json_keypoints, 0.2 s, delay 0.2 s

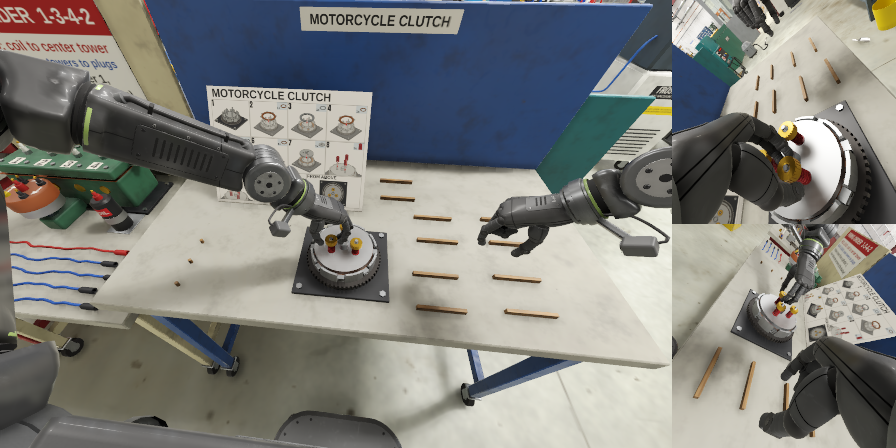R 425 -251 152, 0 0 -100, 34 94 0, 27, tips 13 12 105, 12 66 105, 5 37 62, -8 34 55, -18 33 50. L 450 52 100, 0 0 -100, -34 94 0, 27, tips 12 -19 104, 19 -59 105, 6 -59 105, -8 -35 49, -18 -34 45. Base. Camera 132 7 509, 66 7 -75, 10 -99 0
{"right": {"points": [425.1, -251.5, 271.9, 417.5, -273.0, 151.8, 433.4, -229.2, 152.0], "thumb": [12.7, 12.1, 104.5], "index": [12.4, 65.9, 104.9], "middle": [5.3, 36.6, 62.0], "ring": [-8.3, 33.8, 55.4], "little": [-18.0, 32.9, 50.1]}, "left": {"points": [450.5, 51.2, 219.5, 442.2, 73.7, 99.6, 458.2, 29.5, 99.4], "thumb": [12.0, -19.4, 104.1], "index": [19.1, -58.8, 105.0], "middle": [5.6, -59.2, 104.7], "ring": [-8.5, -34.7, 49.4], "little": [-18.1, -33.6, 45.4]}, "base": [0.0, 0.0, 0.000]}

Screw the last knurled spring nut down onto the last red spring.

{"right": {"points": [424.7, -252.2, 271.8, 417.3, -273.7, 151.7, 433.2, -229.7, 152.0], "thumb": [12.5, 11.9, 104.5], "index": [12.4, 66.1, 105.0], "middle": [4.5, 36.6, 62.2], "ring": [-7.5, 33.8, 55.3], "little": [-17.7, 32.2, 50.2]}, "left": {"points": [450.5, 50.6, 219.8, 434.5, 70.2, 100.0, 463.6, 32.2, 99.5], "thumb": [12.2, -19.3, 104.1], "index": [20.1, -59.8, 105.0], "middle": [5.5, -59.5, 104.7], "ring": [-8.1, -33.4, 54.1], "little": [-17.6, -33.4, 47.1]}, "base": [-0.1, -0.1, 0.000]}
